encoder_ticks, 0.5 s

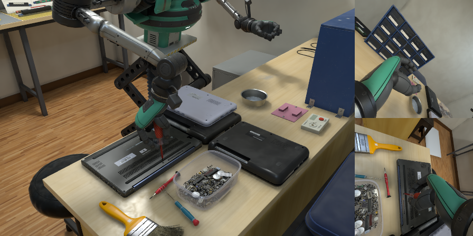R joints 34 97 -45 100 -92 90 -36, 338 -533 92, 16 29 -94, -74 -59 -31, 9, tips 16 33 124, 23 59 125, 6 56 125, -10 44 56, -22 42 50. L joints -66 59 31 137 41 22 95, 363 211 207, 37 -93 -2, -93 -36 -3, 42, tips 15 -18 124, 23 -75 126, 6 -75 125, -10 -40 66, -21 -39 60. Torso joints 229. Base. Camera 765 -1092 584, -47 72 -51, 84 54 -2
2436,3151,1537,3182,996,3070,1638,9,16,33,124,23,59,125,6,56,125,-10,44,56,-22,42,50,1299,2715,2399,3611,2514,2300,3127,42,15,-18,124,23,-75,126,6,-75,125,-10,-40,66,-21,-39,60,229,0,0,2048

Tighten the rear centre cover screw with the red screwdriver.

2450,3250,1461,3305,846,2839,1064,1,16,48,120,21,49,121,6,51,123,-10,44,56,-21,42,50,1297,2714,2402,3612,2513,2300,3128,42,15,-18,125,23,-75,126,6,-75,125,-10,-41,66,-21,-39,60,228,0,0,2048
